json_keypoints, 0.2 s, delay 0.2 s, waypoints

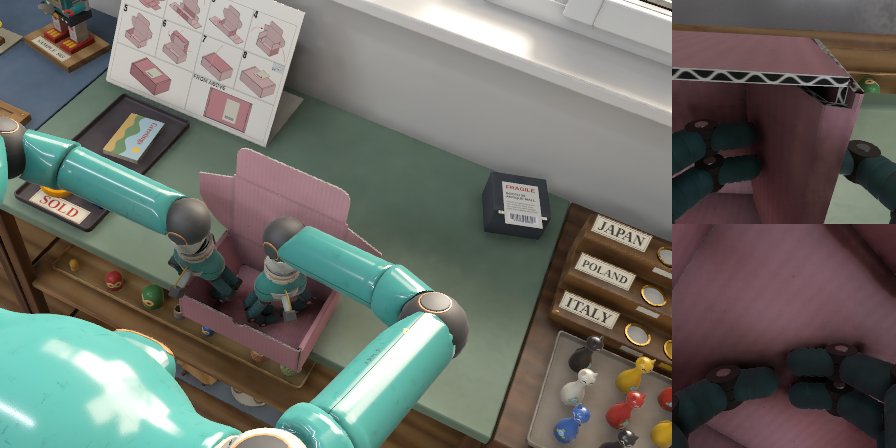R 466 -47 758, 0 1 -100, -70 72 0, 5, tips 0 -12 125, 12 10 126, -12 10 126. L 444 88 787, 18 0 -98, 0 100 0, 29, tips 0 24 128, 12 -23 129, -12 -22 129. Base. Camera -152 -328 1861, 61 20 -77, 44 -89 11
{"right": {"points": [466.0, -48.0, 877.5, 475.0, -56.0, 757.5, 457.6, -38.0, 757.6], "thumb": [0.0, -12.3, 125.0], "index": [11.5, 9.8, 126.0], "middle": [-11.5, 9.9, 126.2]}, "left": {"points": [421.5, 87.3, 904.9, 443.5, 112.3, 787.0, 443.7, 63.0, 786.9], "thumb": [0.0, 23.9, 127.8], "index": [11.5, -23.5, 128.9], "middle": [-11.5, -21.5, 129.0]}, "base": [0.0, 0.0, 0.000]}

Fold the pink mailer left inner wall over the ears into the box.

{"right": {"points": [464.6, -48.0, 865.7, 475.0, -59.2, 745.6, 452.7, -36.1, 745.8], "thumb": [0.0, -15.6, 129.0], "index": [11.5, 14.5, 130.4], "middle": [-11.5, 14.5, 130.2]}, "left": {"points": [402.4, 92.9, 900.3, 440.5, 105.6, 786.5, 440.5, 79.4, 786.6], "thumb": [0.0, 14.1, 125.5], "index": [11.5, -14.6, 126.5], "middle": [-11.5, -13.3, 127.6]}, "base": [0.1, -0.3, -0.001]}
